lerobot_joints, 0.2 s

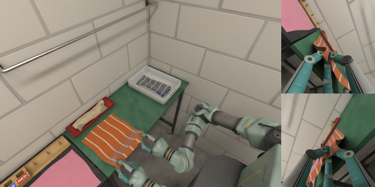R joints 55 27 -107 120 4 -125 -35, 518 -89 890, 100 1 -4, -4 0 -100, 1, tips 0 -3 147, 0 11 143, -9 6 147. L joints 20 23 -62 119 -28 -85 -83, 517 86 889, 100 1 -4, 4 0 100, 0, tips 0 7 148, 7 -5 148, -5 -5 149. Torso joints 348. Base. Camera 260 215 1625, 45 -53 -72, -78 -62 -3
{"right_j1.pos": 54.9, "right_j2.pos": 27.4, "right_j3.pos": -107.0, "right_j4.pos": 119.6, "right_j5.pos": 3.9, "right_j6.pos": -125.1, "right_j7.pos": -35.2, "right_grip.pos": 0, "right_thumb_x.pos": 0.0, "right_thumb_y.pos": -3.4, "right_thumb_z.pos": 147.0, "right_index_x.pos": 0.1, "right_index_y.pos": 11.0, "right_index_z.pos": 143.4, "right_middle_x.pos": -8.7, "right_middle_y.pos": 6.2, "right_middle_z.pos": 147.1, "left_j1.pos": 19.7, "left_j2.pos": 23.4, "left_j3.pos": -62.5, "left_j4.pos": 119.3, "left_j5.pos": -28.3, "left_j6.pos": -85.0, "left_j7.pos": -82.8, "left_grip.pos": 0, "left_thumb_x.pos": 0.0, "left_thumb_y.pos": 7.3, "left_thumb_z.pos": 148.2, "left_index_x.pos": 7.0, "left_index_y.pos": -4.9, "left_index_z.pos": 148.1, "left_middle_x.pos": -4.9, "left_middle_y.pos": -5.1, "left_middle_z.pos": 148.8, "t1.pos": 348.2, "forward.pos": 0.0, "left.pos": 0.0, "turn_left.pos": 0.0}

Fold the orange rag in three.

{"right_j1.pos": 56.5, "right_j2.pos": 28.1, "right_j3.pos": -104.2, "right_j4.pos": 123.6, "right_j5.pos": 8.3, "right_j6.pos": -125.8, "right_j7.pos": -38.1, "right_grip.pos": 8, "right_thumb_x.pos": 0.0, "right_thumb_y.pos": 14.2, "right_thumb_z.pos": 136.4, "right_index_x.pos": -10.0, "right_index_y.pos": -5.6, "right_index_z.pos": 133.6, "right_middle_x.pos": 13.3, "right_middle_y.pos": -7.8, "right_middle_z.pos": 131.1, "left_j1.pos": 20.8, "left_j2.pos": 22.6, "left_j3.pos": -60.3, "left_j4.pos": 123.1, "left_j5.pos": -21.9, "left_j6.pos": -87.9, "left_j7.pos": -87.5, "left_grip.pos": 15, "left_thumb_x.pos": 0.0, "left_thumb_y.pos": -12.9, "left_thumb_z.pos": 136.4, "left_index_x.pos": -17.0, "left_index_y.pos": 10.1, "left_index_z.pos": 130.4, "left_middle_x.pos": 19.4, "left_middle_y.pos": 11.1, "left_middle_z.pos": 130.3, "t1.pos": 348.2, "forward.pos": 0.0, "left.pos": 0.0, "turn_left.pos": 0.0}
